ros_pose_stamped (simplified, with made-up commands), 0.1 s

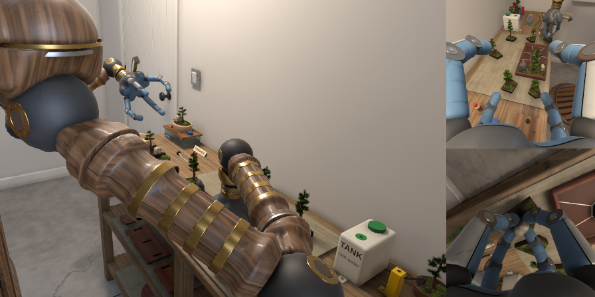R 460 -233 88, 0 0 -100, 94 34 0, 17, tips 0 -17 178, 21 -1 179, -1 20 179, -24 -1 178. L 538 384 337, 22 -91 -34, -63 -40 67, 131, tips 0 76 179, 76 0 179, 0 -75 179, -76 0 179. Base. Camera -12 -808 690, 56 74 -38, 81 -58 6
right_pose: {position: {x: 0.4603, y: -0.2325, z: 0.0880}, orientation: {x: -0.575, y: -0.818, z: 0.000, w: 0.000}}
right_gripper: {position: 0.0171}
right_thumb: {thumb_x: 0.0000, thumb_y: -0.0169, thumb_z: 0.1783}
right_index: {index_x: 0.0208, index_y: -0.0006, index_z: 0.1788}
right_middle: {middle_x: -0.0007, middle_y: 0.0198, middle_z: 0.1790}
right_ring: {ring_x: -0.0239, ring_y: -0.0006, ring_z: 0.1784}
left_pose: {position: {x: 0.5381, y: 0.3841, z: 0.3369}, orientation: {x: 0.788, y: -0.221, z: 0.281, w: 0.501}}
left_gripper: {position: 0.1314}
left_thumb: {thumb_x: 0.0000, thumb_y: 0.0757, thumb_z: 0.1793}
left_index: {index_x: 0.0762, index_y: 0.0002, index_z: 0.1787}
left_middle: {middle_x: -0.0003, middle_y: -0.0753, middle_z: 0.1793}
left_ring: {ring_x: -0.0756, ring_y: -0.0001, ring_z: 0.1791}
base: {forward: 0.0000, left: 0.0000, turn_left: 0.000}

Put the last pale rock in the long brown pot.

right_pose: {position: {x: 0.4604, y: -0.2321, z: 0.0981}, orientation: {x: -0.575, y: -0.818, z: 0.000, w: 0.001}}
right_gripper: {position: 0.0024}
right_thumb: {thumb_x: 0.0000, thumb_y: -0.0104, thumb_z: 0.1753}
right_index: {index_x: 0.0098, index_y: 0.0014, index_z: 0.1733}
right_middle: {middle_x: 0.0012, middle_y: 0.0068, middle_z: 0.1725}
right_ring: {ring_x: -0.0130, ring_y: 0.0004, ring_z: 0.1735}
left_gripper: {position: 0.1319}
left_thumb: {thumb_x: 0.0000, thumb_y: 0.0759, thumb_z: 0.1793}
left_index: {index_x: 0.0755, index_y: 0.0002, index_z: 0.1795}
left_middle: {middle_x: -0.0003, middle_y: -0.0757, middle_z: 0.1793}
left_ring: {ring_x: -0.0762, ring_y: -0.0001, ring_z: 0.1790}
base: {forward: -0.0002, left: 0.0002, turn_left: 0.000}
